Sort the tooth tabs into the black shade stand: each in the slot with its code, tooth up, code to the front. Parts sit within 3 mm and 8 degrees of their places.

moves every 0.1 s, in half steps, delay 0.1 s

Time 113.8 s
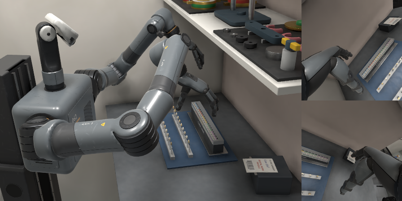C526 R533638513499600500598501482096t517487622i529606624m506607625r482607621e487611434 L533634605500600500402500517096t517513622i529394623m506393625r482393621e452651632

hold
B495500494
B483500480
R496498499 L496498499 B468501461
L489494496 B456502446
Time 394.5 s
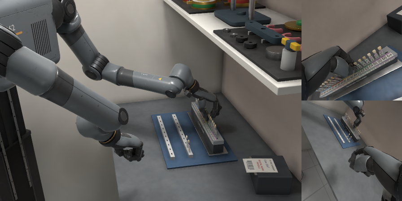C526 R475662471500600500579500562000t536577595i530610621m506541565r487537559e423548408 L551676566504600501402504480007t523459623i524445624m506424625r485424621e439626589

Lt503517501
Lt500510500i501494500
Lt499500500i500495501
Lt498495500
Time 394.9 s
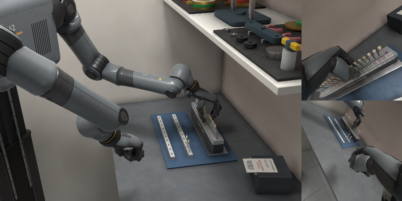C526 R475662471500600500579500562000t536577595i530610621m506541565r487537559e423548408 L551676566504600501402504480028t525477624i525439624m506424625r485424621e439626589

Lt499494500
hold
Lt500498500
hold
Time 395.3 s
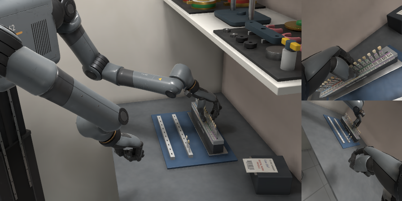C526 R475662471500600500579500562000t536577595i530610621m506541565r487537559e423548408 L551676566504600501402504480025t523471624i525436625m506424625r485424621e439626589

hold
L498480500e502494512
L495458497
L482442483
L463442469
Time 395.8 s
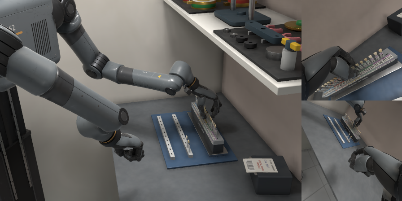C526 R475662471500600500579500562000t536577595i530610621m506541565r487537559e423548408 L551672566504600501402504480024t524471624i525436625m506424625r485424621e440625591

L443476448
L430516434
L427546433
L435556440
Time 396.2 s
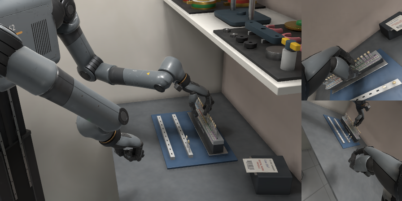C526 R475662471500600500579500562000t536577595i530610621m506541565r487537559e423548408 L539666556504600501402504480024t524471624i525436625m506424625r485424621e432628589

L450550453
L467534468
L484518483
hold
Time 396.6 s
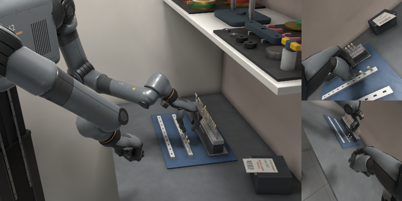C526 R475662471500600500579500562000t536577595i530610621m506541565r487537559e423548408 L528676545504600501402504480024t524471624i525436625m506424625r485424621e424631585

hold
hold
hold
hold
L500512500e501498506
